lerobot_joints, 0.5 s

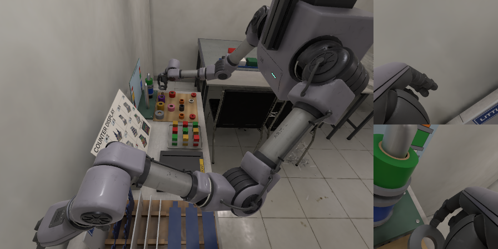R joints 12 28 63 -2 -52 56, 496 -587 905, 4 2 -100, 57 -82 0, 35, tips 14 11 124, 23 78 126, 5 45 65, -12 41 58, -27 39 52. L joints 33 27 88 29 -84 -1, 615 442 1146, 0 -2 -100, -100 1 0, 96, tips 15 12 123, 26 -105 124, 5 -106 125, -16 -106 122, -40 -102 103. Torso joints 625. Base. Camera 402 605 1633, -7 -73 -68, -100 3 7
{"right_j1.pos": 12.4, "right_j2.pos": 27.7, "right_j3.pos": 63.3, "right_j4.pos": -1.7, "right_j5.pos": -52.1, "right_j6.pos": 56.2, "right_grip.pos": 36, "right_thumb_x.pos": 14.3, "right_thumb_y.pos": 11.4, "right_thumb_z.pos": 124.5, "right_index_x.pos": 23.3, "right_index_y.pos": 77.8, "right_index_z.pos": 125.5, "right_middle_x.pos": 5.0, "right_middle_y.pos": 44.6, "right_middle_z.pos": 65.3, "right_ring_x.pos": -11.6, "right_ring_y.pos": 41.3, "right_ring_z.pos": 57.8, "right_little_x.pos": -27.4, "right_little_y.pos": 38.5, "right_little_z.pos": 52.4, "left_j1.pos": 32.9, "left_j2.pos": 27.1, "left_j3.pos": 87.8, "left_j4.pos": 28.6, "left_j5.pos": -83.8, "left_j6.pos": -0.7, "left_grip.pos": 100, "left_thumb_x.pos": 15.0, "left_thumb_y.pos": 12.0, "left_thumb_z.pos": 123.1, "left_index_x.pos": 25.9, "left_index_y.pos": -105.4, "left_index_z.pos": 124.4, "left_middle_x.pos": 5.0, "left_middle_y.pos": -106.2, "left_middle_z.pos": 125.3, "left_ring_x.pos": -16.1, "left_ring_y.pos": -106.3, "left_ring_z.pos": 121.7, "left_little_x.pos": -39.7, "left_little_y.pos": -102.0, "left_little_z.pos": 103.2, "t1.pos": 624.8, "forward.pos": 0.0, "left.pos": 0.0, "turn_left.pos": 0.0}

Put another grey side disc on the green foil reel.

{"right_j1.pos": 13.6, "right_j2.pos": 33.9, "right_j3.pos": 83.1, "right_j4.pos": 6.1, "right_j5.pos": -72.4, "right_j6.pos": 51.8, "right_grip.pos": 21, "right_thumb_x.pos": 15.2, "right_thumb_y.pos": 19.4, "right_thumb_z.pos": 123.7, "right_index_x.pos": 22.3, "right_index_y.pos": 71.1, "right_index_z.pos": 124.6, "right_middle_x.pos": 5.0, "right_middle_y.pos": 44.6, "right_middle_z.pos": 65.2, "right_ring_x.pos": -11.5, "right_ring_y.pos": 41.3, "right_ring_z.pos": 57.8, "right_little_x.pos": -27.1, "right_little_y.pos": 38.6, "right_little_z.pos": 52.3, "left_j1.pos": 33.0, "left_j2.pos": 27.1, "left_j3.pos": 87.7, "left_j4.pos": 28.6, "left_j5.pos": -83.8, "left_j6.pos": -0.8, "left_grip.pos": 100, "left_thumb_x.pos": 15.0, "left_thumb_y.pos": 12.0, "left_thumb_z.pos": 123.1, "left_index_x.pos": 25.9, "left_index_y.pos": -105.4, "left_index_z.pos": 124.4, "left_middle_x.pos": 5.0, "left_middle_y.pos": -106.2, "left_middle_z.pos": 125.3, "left_ring_x.pos": -16.1, "left_ring_y.pos": -106.3, "left_ring_z.pos": 121.7, "left_little_x.pos": -39.7, "left_little_y.pos": -102.0, "left_little_z.pos": 103.2, "t1.pos": 624.8, "forward.pos": 0.0, "left.pos": 0.0, "turn_left.pos": 0.0}
